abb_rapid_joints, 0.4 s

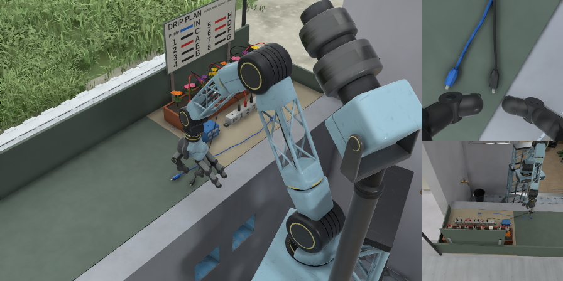R joints 18 25 -2 118 8 38 148, 596 -170 974, 2 7 -100, -99 -10 -3, 22, tips 0 -24 158, 30 124 157, 0 22 160, -30 124 157. Torso joints 517. Camera -88 957 2276, 36 -67 -65, -88 -47 0
MoveAbsJ [18.2,24.9,-1.6,118.0,7.8,37.5,148.1], vmax, fine, tool0;
g_MoveTo 21.8;
Set_thumb [0.0,-23.5,157.9];
Set_index [30.3,124.2,157.2];
Set_middle [0.0,21.5,159.8];
Set_ring [-30.3,124.4,156.9];
Set_torso [516.6];

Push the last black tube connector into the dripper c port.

MoveAbsJ [19.2,27.5,-1.0,116.9,9.4,38.1,146.8], vmax, fine, tool0;
g_MoveTo 21.5;
Set_thumb [0.0,-24.2,157.8];
Set_index [30.3,123.8,157.5];
Set_middle [0.0,21.5,160.1];
Set_ring [-30.3,123.7,157.7];
